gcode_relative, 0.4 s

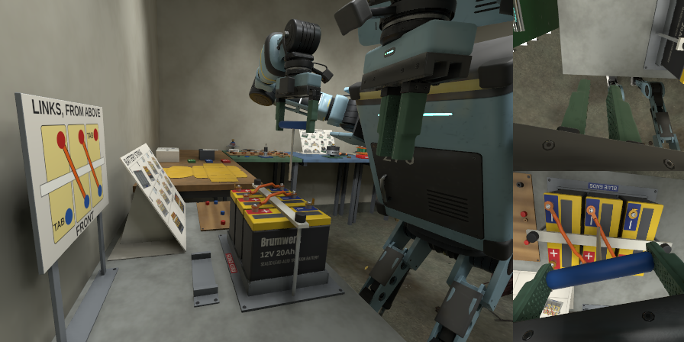R 394 -148 352, 0 0 -100, -16 99 0, 99. L 471 176 333, -1 0 -100, -34 -94 1, 20. Base. Camera 751 364 352, -44 -88 -19, -90 44 5

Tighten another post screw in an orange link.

T1 G91 G1 X-21.3 Y-9.0 Z-7.6 A0.0 B-0.4 C30.3 S89.1
